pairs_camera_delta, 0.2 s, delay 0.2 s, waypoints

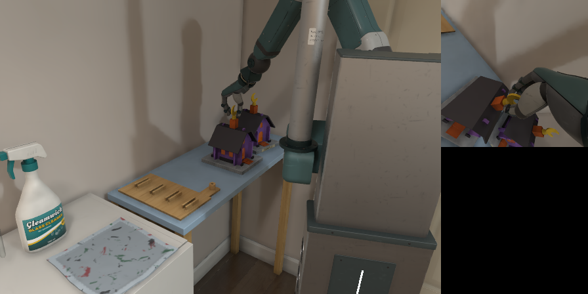R 49 -129 1313, 11 82 56, -82 -25 52, 24, tips 15 27 125, 21 66 126, 4 66 125. Base. Camera 582, 2 -92 -40

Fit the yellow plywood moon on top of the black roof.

position x=+1 y=-28 z=-12 rotation rx=+0.5 ry=-0.2 rz=+0.4 grip=+57 thumb thumb_x=+0 thumb_y=-34 thumb_z=+0 index index_x=+0 index_y=+35 index_z=+0 middle middle_x=+0 middle_y=+35 middle_z=+0 | base forward=+0 left=+0 turn_left=+0.0
